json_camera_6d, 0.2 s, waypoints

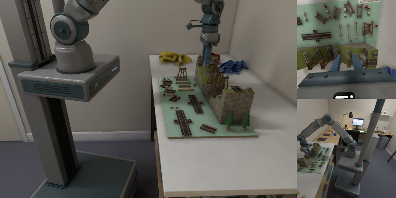R 259 -180 943, 0 88 47, -3 -47 88, 35. Base. Camera 440, 0 -88 -47
{"arm": {"position": [0.259, -0.180, 0.943], "rotation": [-0.999, 0.017, -0.029, -0.034, -0.474, 0.880], "gripper": 0.035}, "base": [0.000, 0.000, 0.000]}

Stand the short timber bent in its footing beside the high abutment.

{"arm": {"position": [0.216, -0.188, 0.993], "rotation": [-0.999, 0.021, -0.028, -0.034, -0.474, 0.880], "gripper": 0.029}, "base": [0.000, 0.000, 0.000]}
